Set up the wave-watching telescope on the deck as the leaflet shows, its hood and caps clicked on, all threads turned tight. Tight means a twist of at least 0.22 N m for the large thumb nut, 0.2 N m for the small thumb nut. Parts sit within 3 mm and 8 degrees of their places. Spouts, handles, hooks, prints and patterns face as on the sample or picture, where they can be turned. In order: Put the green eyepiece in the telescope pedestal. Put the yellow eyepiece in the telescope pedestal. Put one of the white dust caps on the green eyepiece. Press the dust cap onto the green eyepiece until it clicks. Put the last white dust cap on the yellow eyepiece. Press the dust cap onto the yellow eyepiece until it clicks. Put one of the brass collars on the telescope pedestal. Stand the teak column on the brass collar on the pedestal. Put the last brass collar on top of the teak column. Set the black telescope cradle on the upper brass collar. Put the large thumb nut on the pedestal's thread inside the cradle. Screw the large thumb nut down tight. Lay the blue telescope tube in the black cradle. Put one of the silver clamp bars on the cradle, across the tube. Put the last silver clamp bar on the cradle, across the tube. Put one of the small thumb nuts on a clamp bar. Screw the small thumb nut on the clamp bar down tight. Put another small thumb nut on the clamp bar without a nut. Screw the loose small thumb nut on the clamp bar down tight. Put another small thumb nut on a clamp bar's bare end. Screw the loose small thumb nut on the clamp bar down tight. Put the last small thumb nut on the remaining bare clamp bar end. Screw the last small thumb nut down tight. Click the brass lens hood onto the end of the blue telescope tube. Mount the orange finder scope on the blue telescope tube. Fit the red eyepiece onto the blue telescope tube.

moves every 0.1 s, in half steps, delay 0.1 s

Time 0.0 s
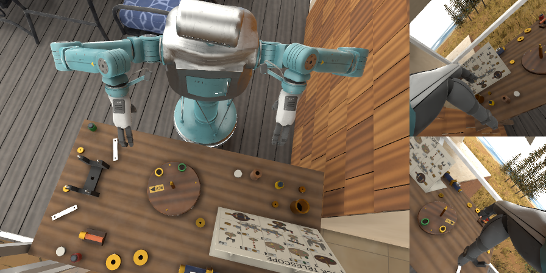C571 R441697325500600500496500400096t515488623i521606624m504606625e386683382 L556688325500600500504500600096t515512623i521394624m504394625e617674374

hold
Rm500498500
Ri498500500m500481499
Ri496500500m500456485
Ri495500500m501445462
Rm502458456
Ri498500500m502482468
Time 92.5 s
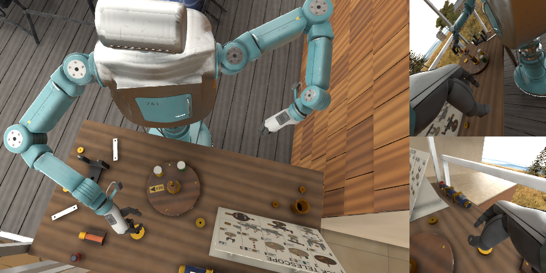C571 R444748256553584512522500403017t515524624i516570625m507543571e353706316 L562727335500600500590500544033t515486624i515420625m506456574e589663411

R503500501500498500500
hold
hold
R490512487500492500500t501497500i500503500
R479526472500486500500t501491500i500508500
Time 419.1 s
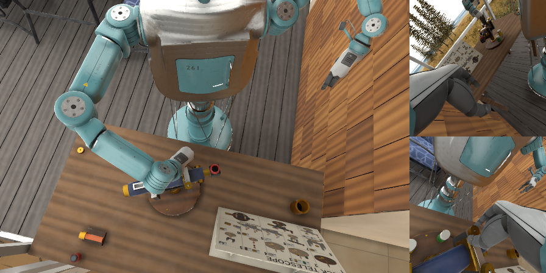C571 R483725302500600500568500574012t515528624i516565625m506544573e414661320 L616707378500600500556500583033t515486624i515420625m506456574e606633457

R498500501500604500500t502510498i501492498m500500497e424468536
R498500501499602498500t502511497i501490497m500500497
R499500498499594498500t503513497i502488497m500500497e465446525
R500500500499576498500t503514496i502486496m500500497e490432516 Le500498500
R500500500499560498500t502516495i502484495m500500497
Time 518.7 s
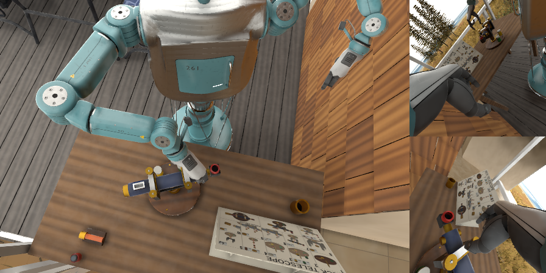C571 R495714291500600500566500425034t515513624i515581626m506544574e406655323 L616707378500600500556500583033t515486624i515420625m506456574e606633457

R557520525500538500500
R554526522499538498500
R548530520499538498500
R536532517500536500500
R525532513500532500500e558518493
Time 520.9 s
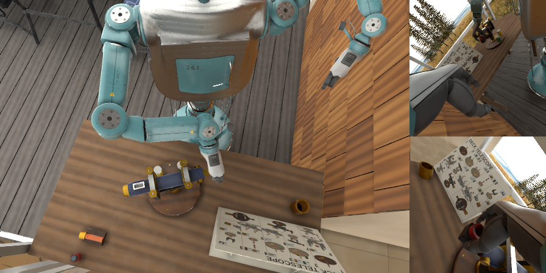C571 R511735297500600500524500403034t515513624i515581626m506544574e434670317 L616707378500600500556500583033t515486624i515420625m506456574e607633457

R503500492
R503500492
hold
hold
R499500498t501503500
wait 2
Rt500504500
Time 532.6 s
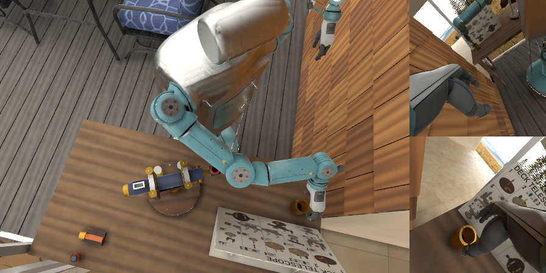C571 R604756270500600500501500400072t515503625i524591625m506590625e530709293 L621728427500600500497500600033t515486624i515420625m506456574e564665486

R500508500500502500500
R500500500
hold
hold
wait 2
R493516494
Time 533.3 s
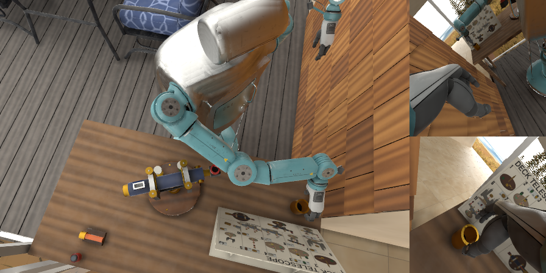C571 R604758270500600500498500400072t515503625i524591625m506590625e530708294 L621728427500600500497500600033t515486624i515420625m506456574e564665486

R487534491e489504490
R490546492e492502493 L500500500
R496550495t500502500i500496500m500497500
R500548500t500507500i500491500m500492500e505502506
R500538500t500511500i500487500m500488500e507496506
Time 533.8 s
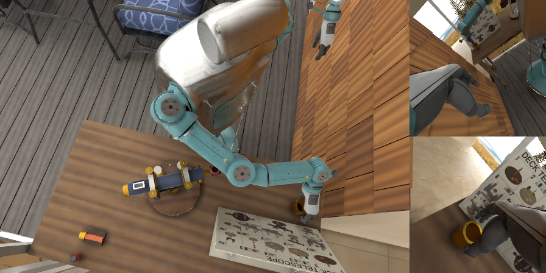C571 R602765269500600500498500400072t515503625i524591625m506590625e529709293 L621728427500600500497500600033t515486624i515420625m506456574e564665486

R499520498t500511500i500487500m500488500
R500508500t500510500i500495500m500493500
Rt500499500i500501500m500500499
Rt501509499i500496500m500496499
Rt502519497i499490499m500491498
Rt502526495i499487498m500487497
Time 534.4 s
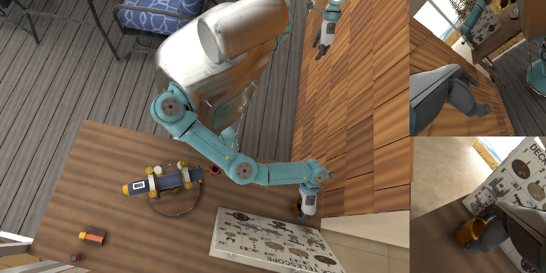C571 R602772269500600500498500400053t515511625i524579625m506580625e530709294 L621728428500600500497500600033t515486624i515420625m506456574e564665486

hold
R500488500t501527495i499485498m499485497
R500468500e498478481
R497452497505500496500e486468460
R486448493513500490500e468468440
R471440489520502482500e445474422
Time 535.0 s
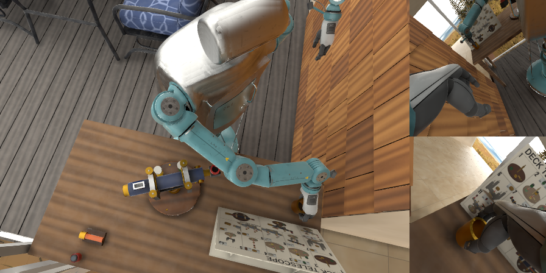C571 R602766269501600501498501400049t515513625i524577626m506578626e529706290 L621728428500600500497500600033t515486624i515420625m506456574e564665486

R457424487525502478500e421476413
R450410485527500477500e410478418
R445406485529498476500e409480429
R445406485531500475500e408484441
R444406483531500475500e410484451
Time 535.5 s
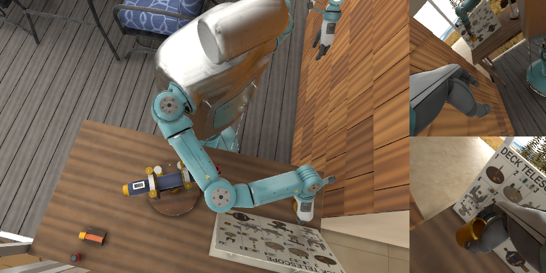C571 R592747266519596521500522402049t515513625i524577626m506578626e510700270 L621728428500600500497500600033t515486624i515420625m506456574e564665486

R443408482528500474500
R442410482528500474500
R440412483529500476500
R440414483531500475500
R437416482531500475500
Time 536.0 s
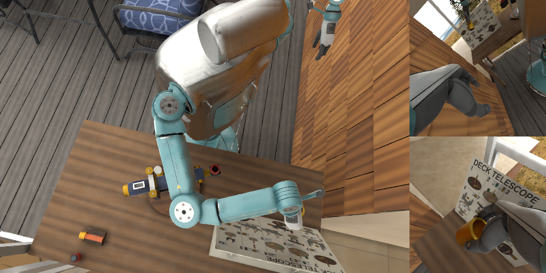C571 R579726263538583542506543410049t515513625i524577626m506578626e487697260 L621728427500600500497500600033t515486624i515420625m506456574e564665486

R433420482529500476500
R435426481528498474500
R438440484528498474500
R452458486525500478500
R473480493519500485500
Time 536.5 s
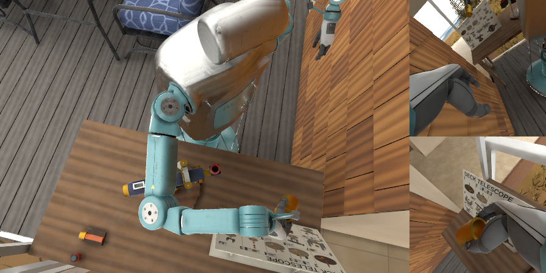C571 R562703259555556562520563425049t515513625i524577626m506578626e467696258 L621728428500600500497500600033t515486624i515420625m506456574e564665486

R488494497513500490500
hold
Rt503528494i498486497m500486496
hold
hold
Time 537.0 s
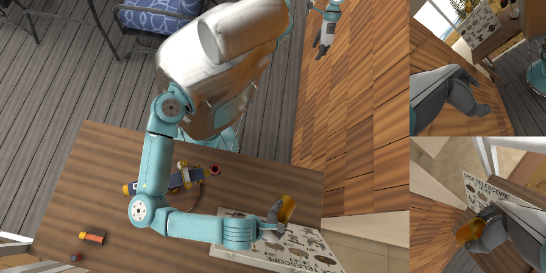C571 R558700258559545567526568432049t515513625i524577626m506578626e461697259 L621728427500600500497500600033t515486624i515420625m506456574e564665486

B499499497
B495495488
B490491475
B485486461
B481482450
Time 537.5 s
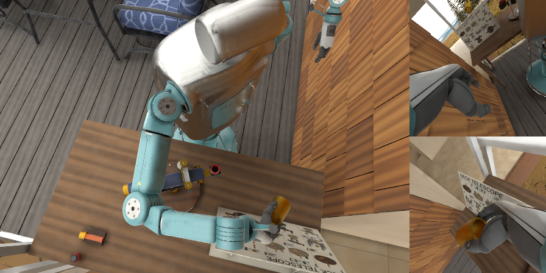C571 R551700257561545565523568431049t515513624i524577625m506578626e454697261 L620728424500600500501500600033t515486624i515420625m506456574e565665484

B477478441
B474476433
R498498501 B471474428
B470473425
B470474425
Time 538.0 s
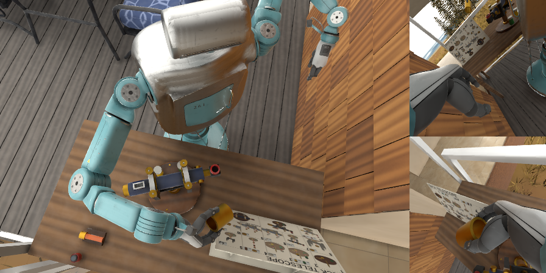C571 R503700253575545549506568427049t515513624i524577625m506578626e410697280 L609728399500600500524500597033t515486624i515420625m506456574e569665471

B471475427
B474476432
B477478440
B480482449
B484485459
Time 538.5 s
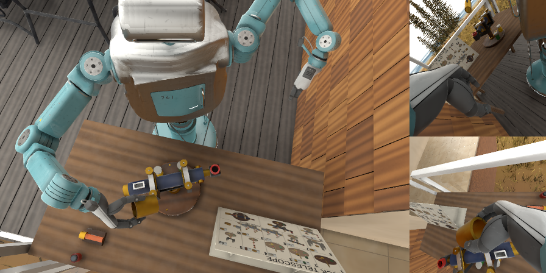C571 R449700262585545527487568428049t515513624i524577625m506578626e366697312 L589728376500600500548500588033t515486624i515420625m506456574e570665455

B489490471
B495495485
hold
hold
hold
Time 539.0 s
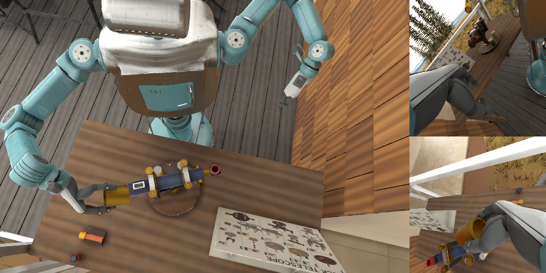C571 R431700269587545519480568430049t515513624i524577625m506578626e353697326 L582728369500600500556500583033t515486624i515420625m506456574e570665450

Rt501527494m501486496
hold
hold
hold
R488516503502500490500
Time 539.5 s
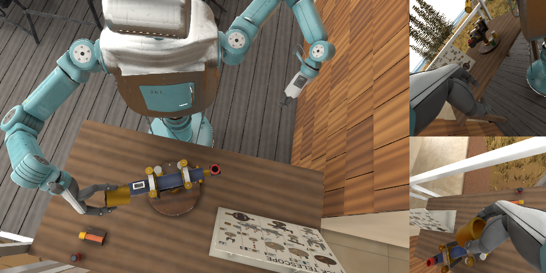C571 R432700268587545520481568430049t515513624i524577625m507578625e354697326 L582728369500600500556500583033t515486624i515420625m506456574e570665450

R475536507503500483500
R456562509505500478500
R443578510506500475500
R435592512506500473500t503528494
R436594513506500473500
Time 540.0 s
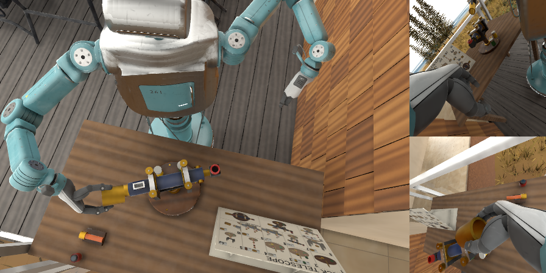C571 R424710270593531521491573432049t514513624i524577625m507578625e347703337 L582728369500600500556500583033t515486624i515420625m506456574e570665450

R440596514506500475500
R451596513505500476500
R472590517505500476500
R497576519505500478500
R521546517504500485500
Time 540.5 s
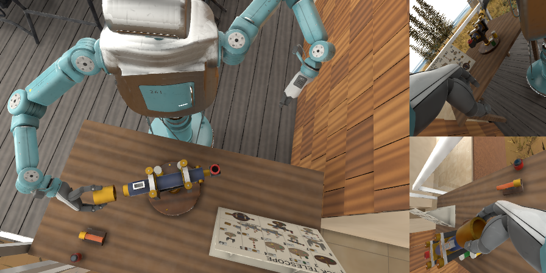C571 R411734274597508522508576436049t515513624i524577625m507578625e343712350 L582728369500600500556500583033t515486624i515420625m506456574e570665450

R529518511503500492500t504527495m499486496
R522504505501500497500
R510500502
hold
hold
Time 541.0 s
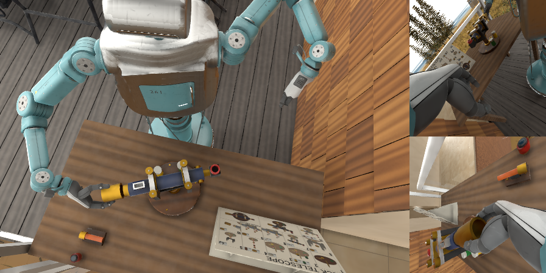C571 R415740276598500522514577437049t516513624i524577625m507577625e345717352 L582728369500600500556500583033t515486624i515420625m506456574e570665450

R500500500
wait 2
R502500499t501528494i498486497
R505500498
R509500496
R510500498
R509500500
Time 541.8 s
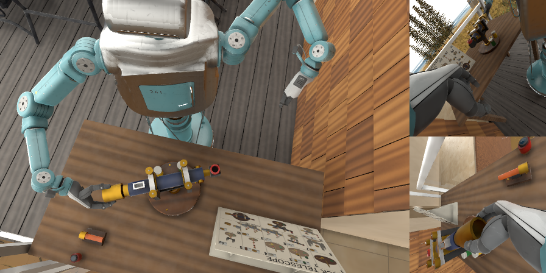C571 R416740276598500522514577437049t516513624i524577625m507577625e346718351 L582728369500600500556500583033t515486624i515420625m506456574e570665450

R510500502
R510500502
R512500501
R511500504
R511500504
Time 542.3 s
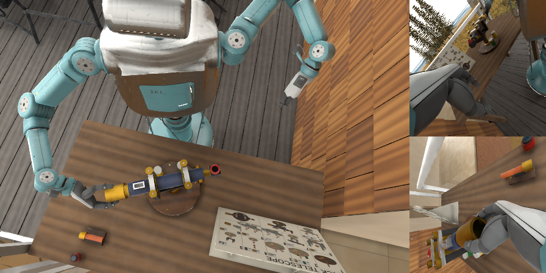C571 R419740276598500522514577437049t516513624i524577625m507577625e346718351 L582728369500600500556500583033t515486624i515420625m506456574e570665450

R510500502
R510500502
R510498502
R510500502
R507500501
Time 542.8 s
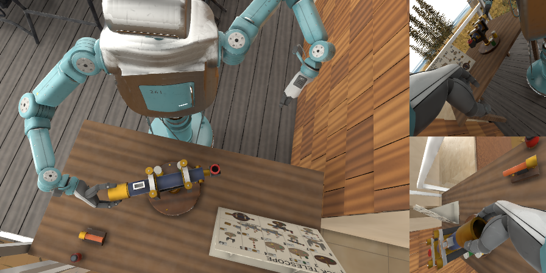C571 R422740277598500522514577437049t516513624i524577625m507577625e347718351 L582728369500600500556500583033t515486624i515420625m506456574e570665450

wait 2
Rt503541488i498479495m499481494
R505500502t505550482i497474493m499476492
Rt505551481m499475491
R510502502t505552480i497472492m499473491
R512502503
R516502506500498500500
R520502506
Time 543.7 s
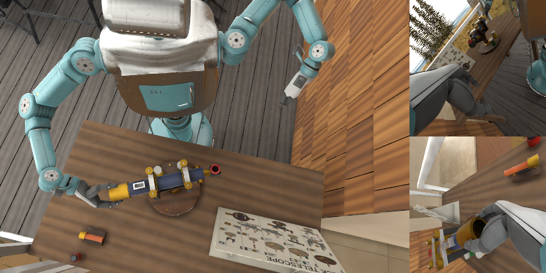C571 R422740277598500522514577437048t516513624i523576625m505577625e347719351 L582728369500600500556500583033t515486624i515420625m506456574e570665450

R523502507
R526502510
R529502511
R503500501
R501500502
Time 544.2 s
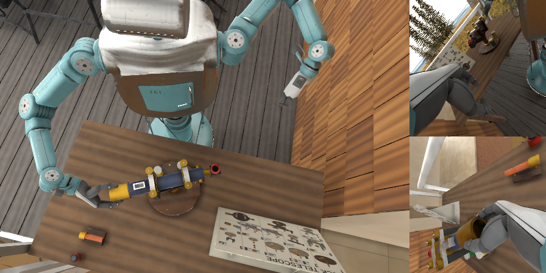C571 R423740276598500522514576437048t516513624i523576625m505576625e347719351 L581727369500600500556500583033t515486624i515420625m506456574e570665450

hold
hold
hold
hold
R507502506t502531493i499484497m500485496
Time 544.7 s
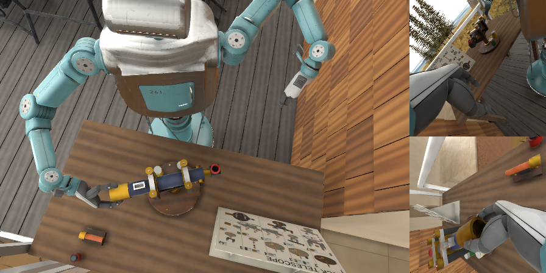C571 R423740276597500523514576437048t516513624i524576625m505577625e347719350 L582728369500600500556500583033t515486624i515420625m506456574e570665450

R509502505t500503500i500498500m500498500
R507502506t500499500i500501500m500501500
Rt500499500i499502500m500501500
R504502505t500499500i499502500m500502500
R501500502t500499500i500502500m500502500
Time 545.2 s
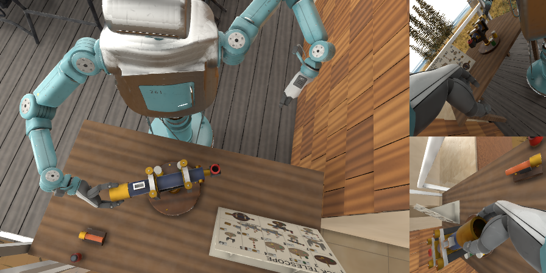C571 R423740277597500523514576437053t516510624i524579625m505579626e347719351 L582728369500600500556500583033t515486624i515420625m506456574e570665450

R498500501t499494499i500507500m500508500
R497500499t499491500i500514500m501512500
R496500500t499494500i500511500m501509500
R493500499i500504500m501503500
R475500494t500501500i500498500
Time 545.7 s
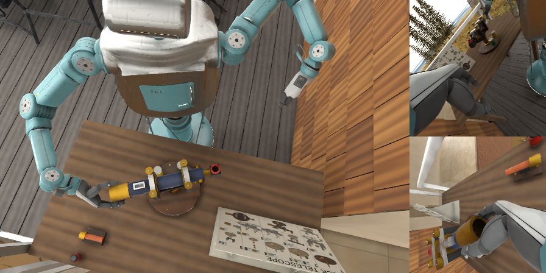C571 R423740277597500523514577437073t515503624i524592626m506590626e347719351 L582728369500600500556500583033t515486624i515420625m506456574e570665450

R458500488
R450500487t500501500
R457500491t500501500
R473498494
R490500498
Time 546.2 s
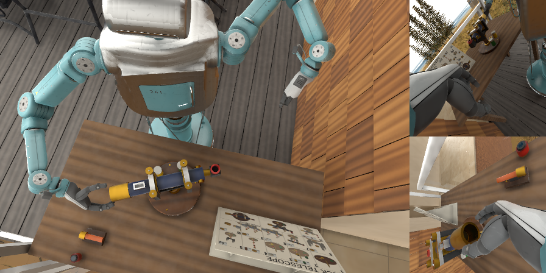C571 R413740275597500523514577437071t515504624i523589626m506589626e346718351 L582728369500600500556500583033t515486624i515420625m506456574e570665450

hold
hold
R479488498
R457474497
R436458494
R429444493
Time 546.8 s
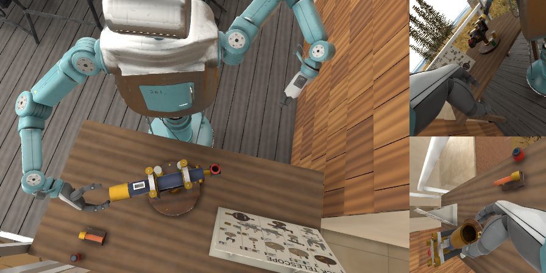C571 R408737274597500523514577437070t515504624i523589626m506589626e345716351 L582728369500600500556500583033t515486624i515420625m506456574e570665450

R433428493
R450420496
R488418499
R529422502
R564434506
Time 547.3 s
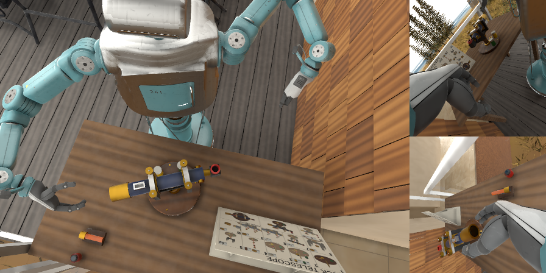C571 R395719273597500522514577437070t515504624i524589626m506589626e340707351 L582728369500600500556500583033t515486624i515420625m506456574e570665450

R578450507
R569468506
R551480506
R526490504
R509496500
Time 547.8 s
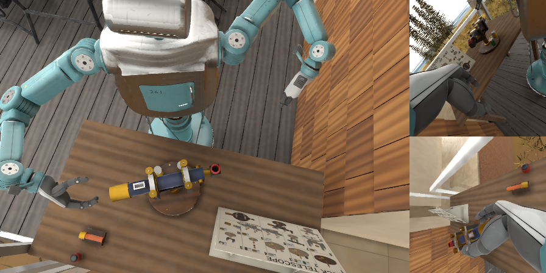C571 R411708274597501523514577437070t515504624i524589626m506589626e341705348 L582728369500600500556500583033t515486624i515420625m506456574e570665450

hold
hold
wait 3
R498502501
hold
hold
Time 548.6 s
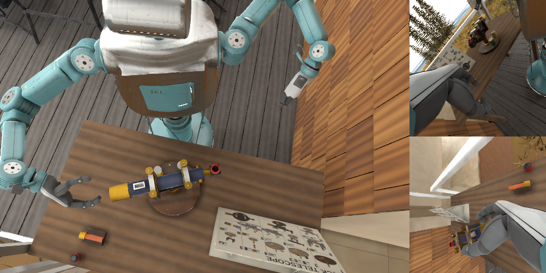C571 R412707275597500523514577437070t515504624i524589626m506589626e341706348 L582728369500600500556500583033t515486624i515420625m506456574e570665450

hold
R502500499
R508500499500498500500e500496496
R521500497500496500500
R535502495500492500500
R554502493499488498500
R574500493497486499500e534516454
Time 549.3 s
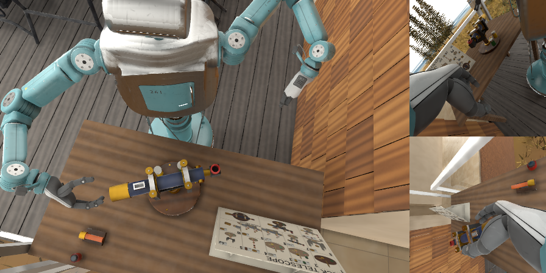C571 R416708274597500526516577438070t515504624i524589626m506589626e343706345 L582728369500600500556500583033t515486624i515420625m506456574e570665450

R592496496496482502500e543510444
R607492500495478504500e553506432
R624486503493474508500e567500424
R639482512488470512500e577488417
R649476523484466518500e586472413
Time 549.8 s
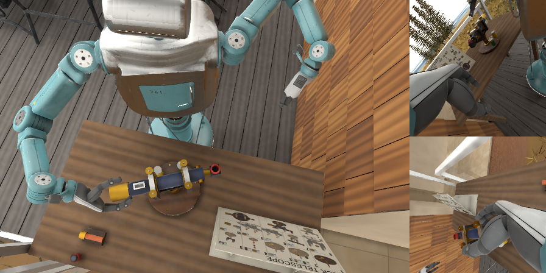C571 R440706274590504542526575439070t515504624i524589626m506589626e355709330 L582728369500600500556500583033t515486624i515420625m506456574e570665450

R654474536479466522500e597456413
R654472545474466529500e603440421
R647474554469466534500e609424429
R637480561463468539500e612410441
R625488562456472539500e610400457
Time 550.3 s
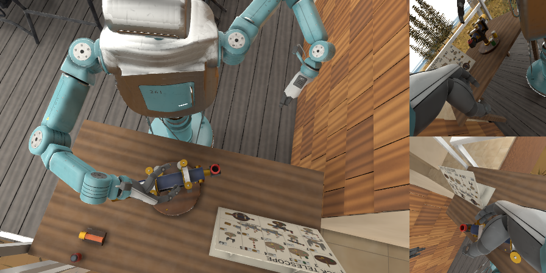C571 R478701285569533564530568433070t515504624i524589626m506589626e381696309 L582728369500600500556500583033t515486624i515420625m506456574e570665450

R608496559451474542500e611394474
R589502552449478543500e610396490
R573506542446482542500e605396505
R557510529446488540500e596402518
R543508518446490535500e585410528 Le500500500
